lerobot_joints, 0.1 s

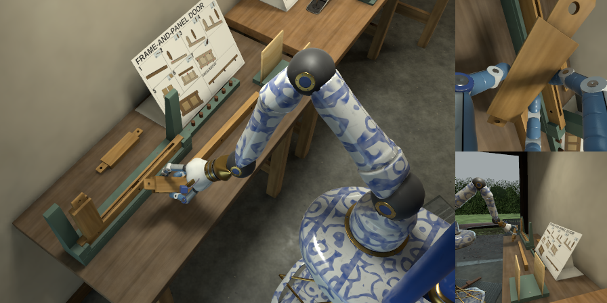R joints 3 45 22 124 -1 -36 40, 588 189 130, 70 34 -62, 66 -64 39, 44, tips 0 -37 146, 21 17 144, -21 17 144. Torso joints 579. Base. Camera 57 621 1242, 35 -45 -82, -79 -61 0
{"j1.pos": 3.5, "j2.pos": 45.2, "j3.pos": 22.4, "j4.pos": 123.8, "j5.pos": -0.6, "j6.pos": -36.3, "j7.pos": 40.1, "grip.pos": 31, "thumb_x.pos": 0.0, "thumb_y.pos": -36.5, "thumb_z.pos": 146.4, "index_x.pos": 20.7, "index_y.pos": 17.4, "index_z.pos": 144.3, "middle_x.pos": -20.6, "middle_y.pos": 17.1, "middle_z.pos": 144.2, "t1.pos": 579.0, "forward.pos": 0.0, "left.pos": 0.0, "turn_left.pos": 0.0}

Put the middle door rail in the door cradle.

{"j1.pos": 3.5, "j2.pos": 47.8, "j3.pos": 24.0, "j4.pos": 124.6, "j5.pos": 0.5, "j6.pos": -47.8, "j7.pos": 42.8, "grip.pos": 21, "thumb_x.pos": 0.0, "thumb_y.pos": -21.4, "thumb_z.pos": 142.3, "index_x.pos": 14.4, "index_y.pos": 8.3, "index_z.pos": 140.6, "middle_x.pos": -13.7, "middle_y.pos": 7.8, "middle_z.pos": 140.7, "t1.pos": 579.0, "forward.pos": 0.0, "left.pos": 0.0, "turn_left.pos": 0.0}
